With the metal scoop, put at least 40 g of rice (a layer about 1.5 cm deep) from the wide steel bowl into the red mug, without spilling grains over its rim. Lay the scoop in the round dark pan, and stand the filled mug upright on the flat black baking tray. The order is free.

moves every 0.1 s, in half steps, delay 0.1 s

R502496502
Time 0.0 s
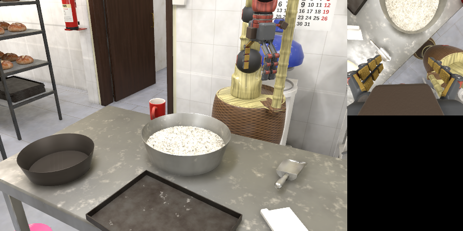C525 R575571492500600501472499596132e596478592

R502500498
R505508490500496498460
R508522477500492496460
R510534459500488496460
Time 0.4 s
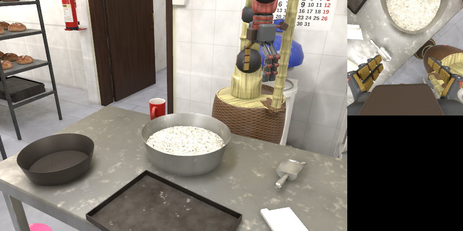C525 R575572490501600501470499595131e596478590

R512548443503486494460
R515558431503482492460
R517562427503480492460
R517562427501480492460
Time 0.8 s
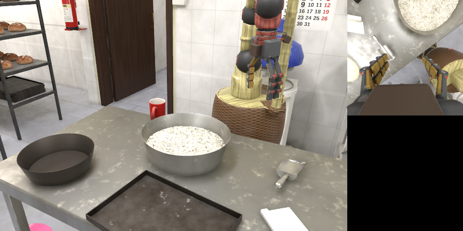C525 R578583477505600504460498592099e593482576

R517562427501482492460
R517562427501482492466
R515562427503480492500
R518562425503480492500
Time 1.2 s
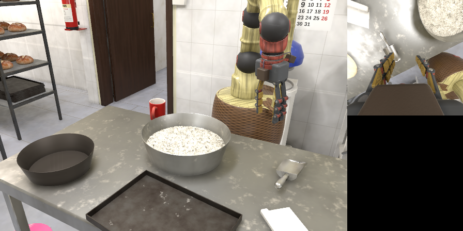C525 R581596462510599508448498585063e591490556

R517566429503480492500
R519568436501480492500
R522574444503480492500
R523578450503480492500
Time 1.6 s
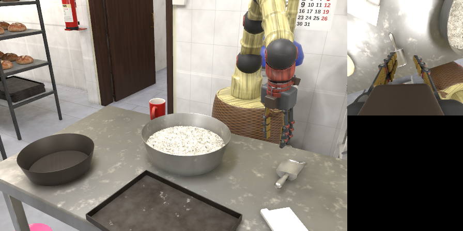C525 R584611447514598513436499577052e589502537

R522578460503482494500
R521570468503484494500
R518552480500488496500
R511534487500492498500
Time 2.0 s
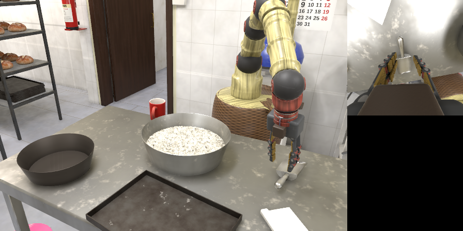C525 R588627438517597519427499568052e589515523

R507516495498496498500
hold
hold
hold
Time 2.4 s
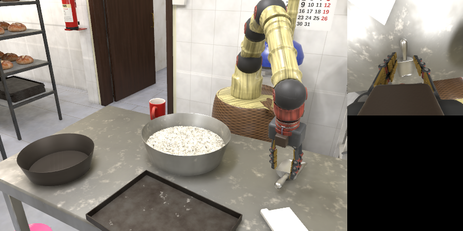C525 R589631437517597519425500566052e589519519

hold
hold
hold
R502492504
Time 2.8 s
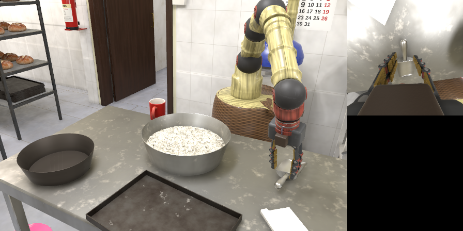C525 R589631437517597519425500566052e589519519

hold
R504494504
hold
hold
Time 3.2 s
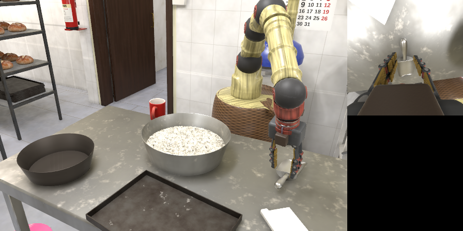C525 R590630437517597519425500566052e589519520

R502502504
R503512506
R505526507
R507534509
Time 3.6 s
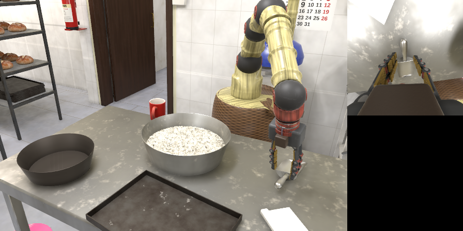C525 R590632437517597519425500566052e589519520

R509540509
R509538511500498502500
R507530511
R507518509500500500500
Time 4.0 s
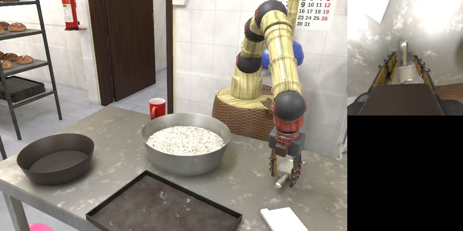C525 R591641439516597520424500565052e589522518

R505508507
R503504506
hold
hold
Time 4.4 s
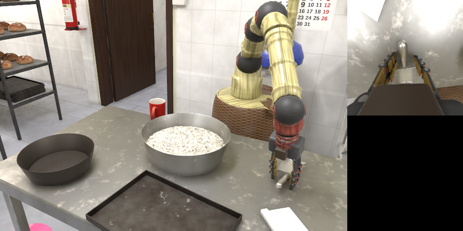C525 R592643440517597520425500566052e590523517

hold
R502496502500500500460
R502496502500500500460
R502496502500500500460
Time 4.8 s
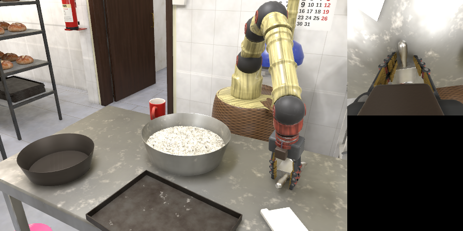C525 R592643440517596520425500566052e590523517

hold
hold
R502496504500500500460
R502496504500500500460
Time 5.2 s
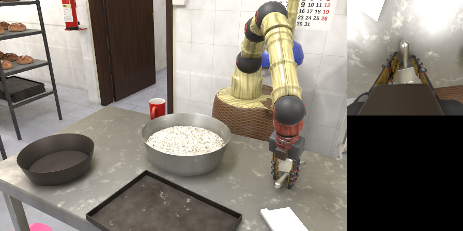C525 R592643440517596520425500566036e590523517

hold
hold
hold
hold
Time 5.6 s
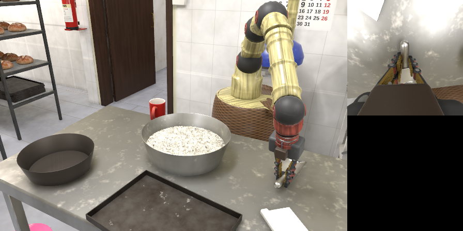C525 R592643440517596520424500566018e590523517

hold
hold
hold
R500488502
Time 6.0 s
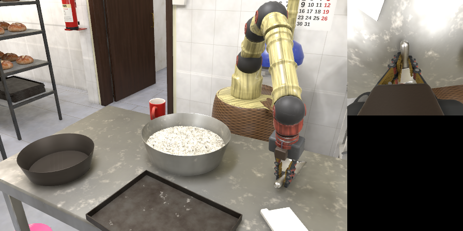C525 R592643440517596520424500566018e590523517

R500478502498500502500
R500458500498498502500
R502440500498496502500
R500418498498494502500
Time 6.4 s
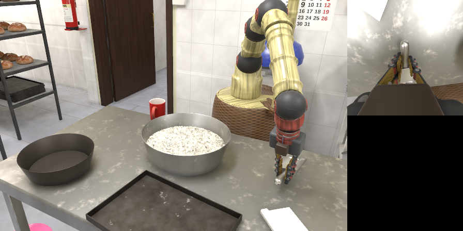C525 R592638439516597519424500565018e590521519

R498404498498490504500
R492396495497486506500
R488394495495484508500
R475406493495480510500
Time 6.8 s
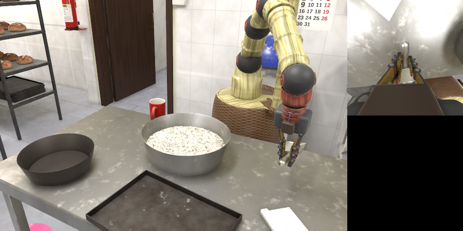C525 R590617438511598517418499558018e592512525

R458424496493476509500
R438448498491472511500
R422462498489468513500
R415470503489466513500
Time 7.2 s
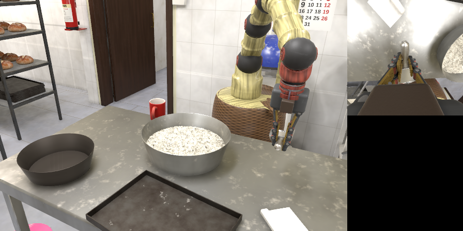C525 R581606436502599513410496543018e591508528

R415472507487466513500
R416474512485466513500
R416474516485466511500
R416474518485466511500
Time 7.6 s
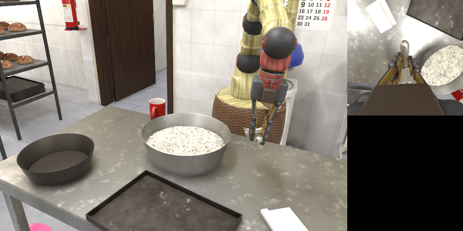C525 R563601437492600502402492521018e587503535

R414474519485466509500
R413476525483466508500
R413474529483466506500
R412474533483466506500
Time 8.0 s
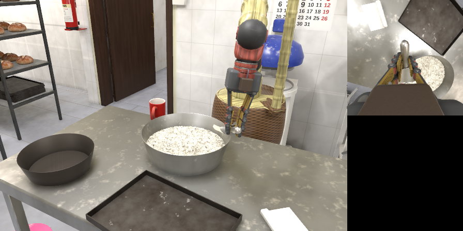C525 R544597441488599488401488497018e582497545

R412476537483466506500
R416478536483470504500
R426478533486474503500
R447484525492480503500
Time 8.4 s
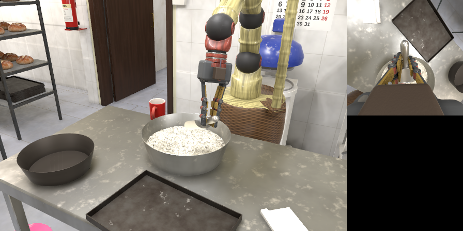C525 R527593448490596473404484476018e577492556

R468490519496488504500
R487494509498494502500
hold
hold
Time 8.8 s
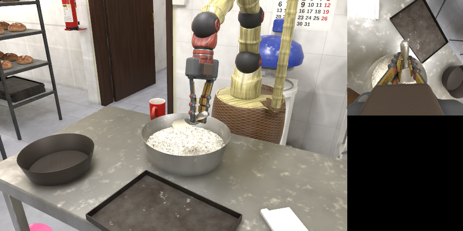C525 R520592450492595469407482469018e574492559

R502494504
hold
hold
hold
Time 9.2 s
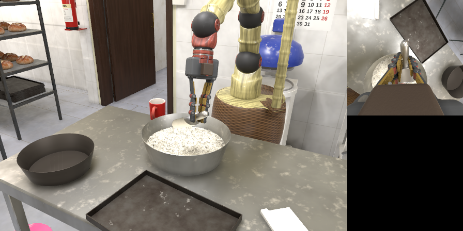C525 R520592450491595469407482469018e574491560

R502496504
hold
hold
hold
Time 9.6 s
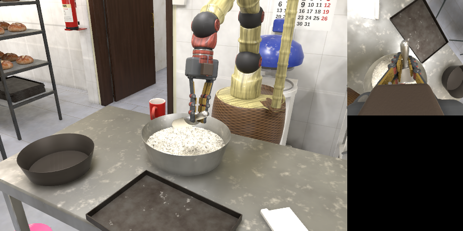C525 R520592451491595469407482469018e574491560

R501504506498500500500
R501516508496502500500
R499538512492502497500
R498552516488504495500
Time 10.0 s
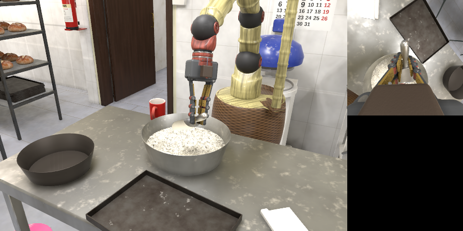C525 R520595451492594468406481470018e574492560

R496566522490504495500
R494568523494504495500
R493566525500502500500
R491560529506500503500
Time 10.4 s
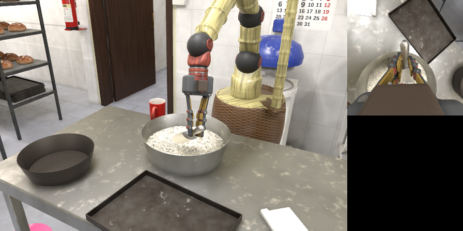C525 R519609455494593463405484474018e572494560

R491554533514500505500
R490552535519502508500
R488550537523500510500
R486546541525500511500
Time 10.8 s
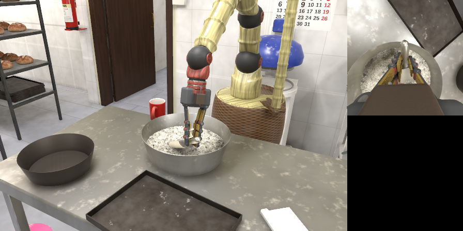C525 R516622462489596474406481471018e569497556

R485544547527500511500
R485538549529502511500
R485534545531502511500
R488526537533500513500
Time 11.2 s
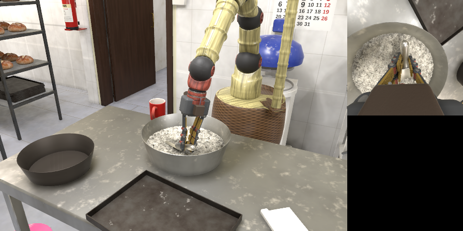C525 R513630470482598494407481468018e568501550

R493518525535500514500
R496510516535500516500
R499498506537500516500
R502486500537500516500
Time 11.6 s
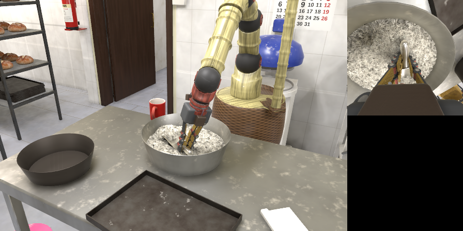C525 R511633474472594519409480463018e568508540

R504474496537500516500
R506466497537500516500
R506464497537500516500
R504466498537500516500
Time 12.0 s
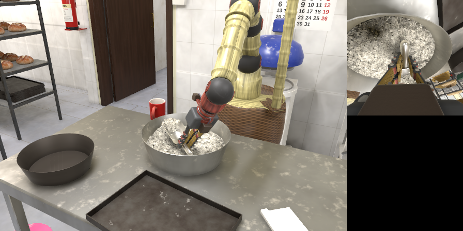C525 R512629473463584539411481458018e569514531

R502474502535500514500
R502478502529500511500
R504484504521500508500
R504488504514500505500
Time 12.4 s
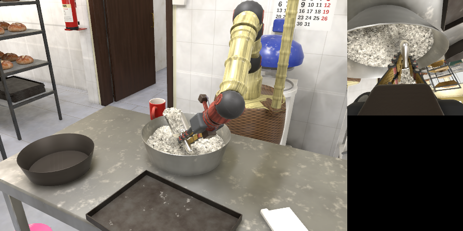C525 R512624472456570557413483454018e571523522

hold
hold
hold
hold
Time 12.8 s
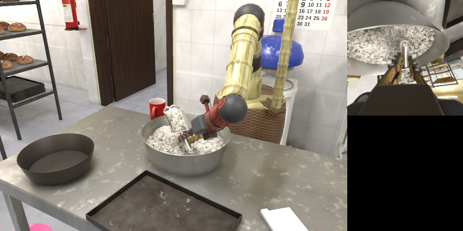C525 R512624472455567560413483454018e571525519

hold
hold
hold
hold
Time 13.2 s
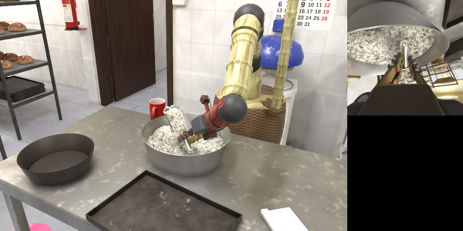C525 R512624472455567560413483454018e571525519

hold
hold
R502494502502500502500
hold
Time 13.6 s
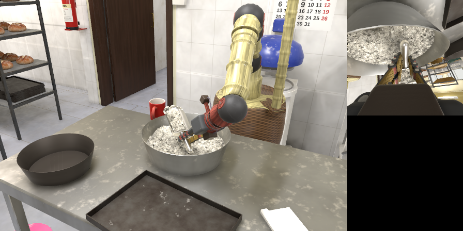C525 R512624472455566560413483454018e571525519

R502496502
hold
hold
hold
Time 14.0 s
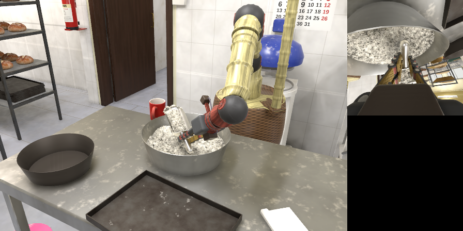C525 R512624472455566560413483454018e571526519

hold
hold
R502492500496500498500
R504486496490498497500
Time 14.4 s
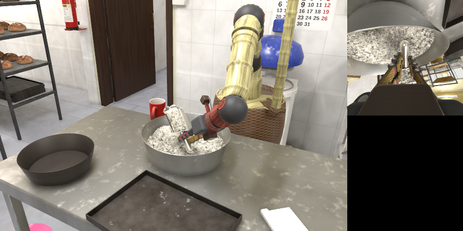C525 R512624472455566560413483454018e571526519

R505476492482500494500
R507470489475500491500
R507464487469500489500
R507458487465500488500
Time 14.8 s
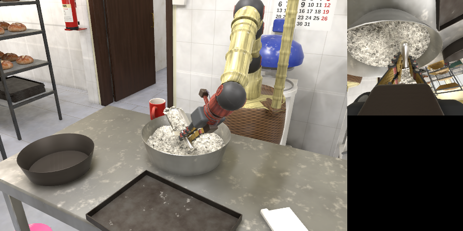C525 R513620470458576549412481456018e572519524

R505456488463500488500
R505454490463500488500
R505456494463500488500
R502454498463500486500
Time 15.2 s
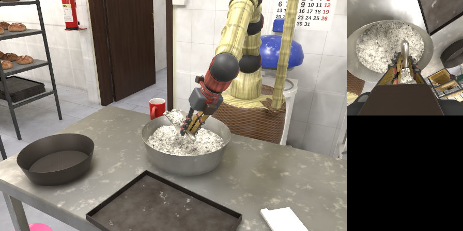C525 R514611467467591524410477462018e573504540

R500456504463500486500
R499456508465500486500
R499458510465500488500
R499458512465500488500
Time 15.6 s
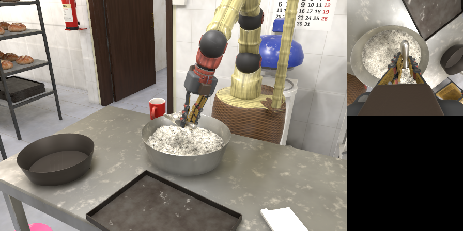C525 R514604467475597502408477467018e573496551

R496460516465500488500
R496464518469500489500
R497468514481500494500
R499472508
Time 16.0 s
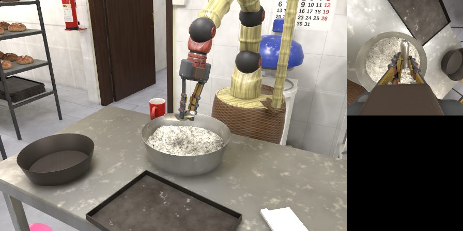C525 R513598470483596478406477473018e575489566

R504476498512498505500
R506482497523498508500
R503486510525500511500
R497490534519502508500
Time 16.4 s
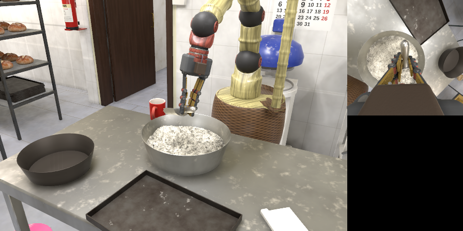C525 R513594470479597489408476470018e576489564

R488488563512500505500
R481490585506500503500
R478492598
R478496600
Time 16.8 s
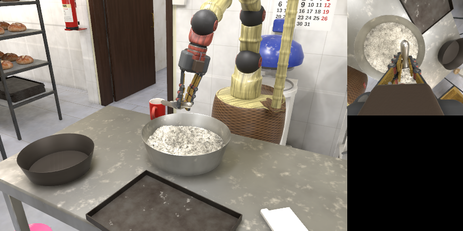C525 R510593482477597493408476469018e577487569

R478496598
R478496598
R478494600
R478494600
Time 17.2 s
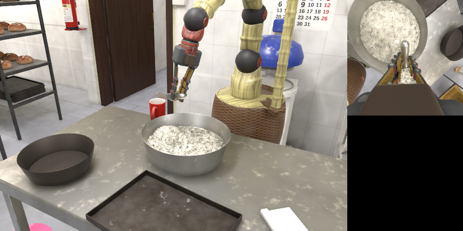C525 R505593503477597493408476469018e581483581

R480496596
R481502591
R484510579500500500500
R485518565
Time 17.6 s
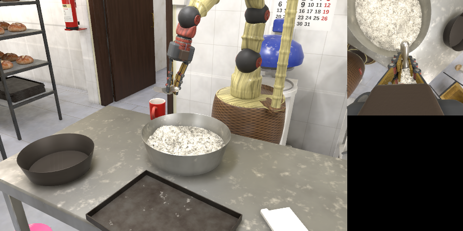C525 R500593521477597493408476469018e585481591

R489520551
R492522539
R495514526
R498508518
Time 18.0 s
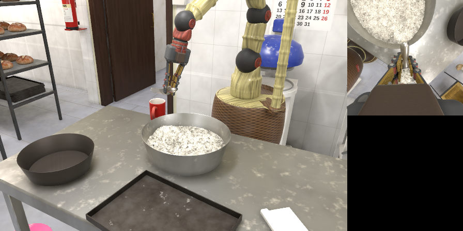C525 R498598531477597492408476469018e586481594

R501500510
R501498506
hold
hold
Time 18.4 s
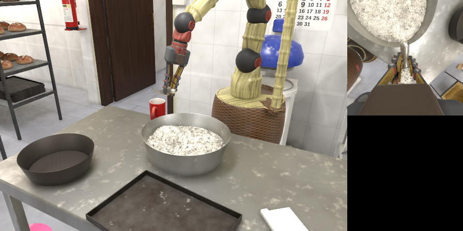C525 R498600532477597493408476469018e586481594

hold
hold
R502496502
hold
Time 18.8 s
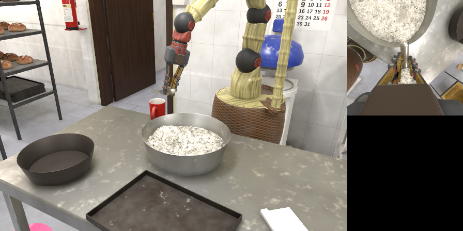C525 R498600532477597493408476469018e586481594

hold
R502502504498500500500
R499510508494500497500
R499520514489500493500
